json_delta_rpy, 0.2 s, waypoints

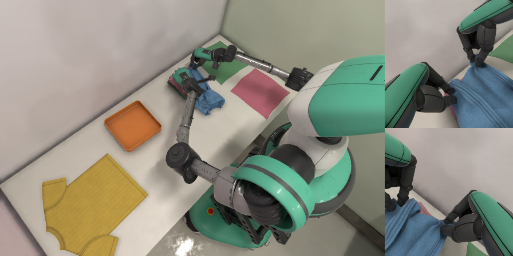R 652 -204 98, 28 21 -94, 92 22 33, 0, tips 16 38 125, 16 53 126, 7 45 63, -10 43 56, -22 42 51. L 618 -104 94, 26 -25 -93, -91 28 -32, 0, tips 16 -40 125, 16 -56 127, 7 -45 63, -11 -42 56, -22 -42 51. Base. Camera 133 458 992, 26 -39 -88, -71 -69 10

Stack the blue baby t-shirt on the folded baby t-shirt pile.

{"right": {"position": {"x": 11.0, "y": 2.9, "z": -7.5}, "rotation": {"roll": 0.0, "pitch": 1.0, "yaw": 0.0}, "thumb": {"thumb_x": 3.1, "thumb_y": 34.1, "thumb_z": -16.9}, "index": {"index_x": 7.2, "index_y": -33.6, "index_z": -17.9}, "middle": {"middle_x": 0.0, "middle_y": 0.1, "middle_z": 0.0}, "ring": {"ring_x": -0.2, "ring_y": 0.3, "ring_z": -0.2}, "little": {"little_x": 0.5, "little_y": -0.3, "little_z": 0.4}}, "left": {"position": {"x": 10.0, "y": 4.0, "z": -6.5}, "rotation": {"roll": 0.0, "pitch": 1.0, "yaw": 0.5}, "thumb": {"thumb_x": 3.1, "thumb_y": -34.4, "thumb_z": -16.8}, "index": {"index_x": 6.2, "index_y": 34.2, "index_z": -17.9}, "middle": {"middle_x": 0.0, "middle_y": 0.2, "middle_z": 0.0}, "ring": {"ring_x": -0.1, "ring_y": 0.0, "ring_z": -0.1}, "little": {"little_x": 0.4, "little_y": 0.0, "little_z": 0.0}}, "base": {"forward": 0.1, "left": 0.0, "turn_left": 0.0}}
